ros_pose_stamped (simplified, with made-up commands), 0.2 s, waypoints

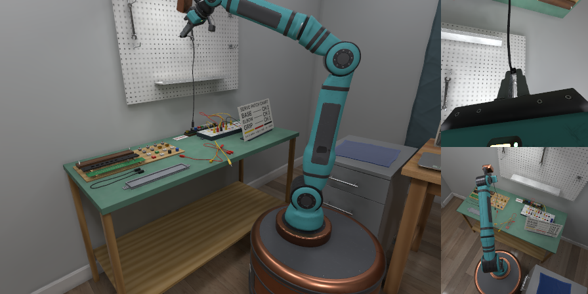R 601 239 1347, 80 15 -59, -33 92 -21, 10. Base. Camera -418 1000 1252, 68 -65 -34, -70 -72 -2
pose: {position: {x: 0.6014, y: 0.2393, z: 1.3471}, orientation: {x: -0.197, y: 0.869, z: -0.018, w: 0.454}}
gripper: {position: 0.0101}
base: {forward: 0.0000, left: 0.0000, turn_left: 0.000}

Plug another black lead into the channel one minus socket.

gripper: {position: 0.0069}
base: {forward: 0.0001, left: 0.0000, turn_left: 0.000}
